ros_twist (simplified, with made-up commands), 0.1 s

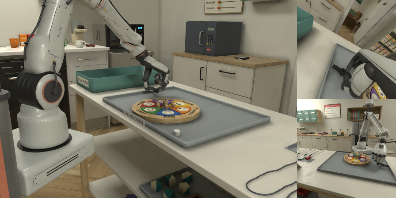R 667 -113 28, 0 0 -100, 71 -70 0, 0, tips 24 51 154, 26 80 156, 9 64 89, -15 61 79, -31 59 72. Base. Camera -505 -677 366, 85 44 -28, 46 -89 1

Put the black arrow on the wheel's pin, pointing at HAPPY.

twist: {linear: {x: -0.068, y: -0.054, z: 0.118}, angular: {x: -0.01, y: -0.01, z: 0.64}}
gripper: {position: 0.000}
thumb: {thumb_x: 0.000, thumb_y: 0.000, thumb_z: 0.000}
index: {index_x: 0.000, index_y: 0.000, index_z: 0.000}
middle: {middle_x: 0.000, middle_y: 0.000, middle_z: 0.000}
ring: {ring_x: 0.000, ring_y: 0.000, ring_z: 0.000}
little: {little_x: 0.000, little_y: 0.000, little_z: 0.000}
cmd_vel: {linear: {x: 0.000, y: 0.000}, angular: {z: 0.00}}
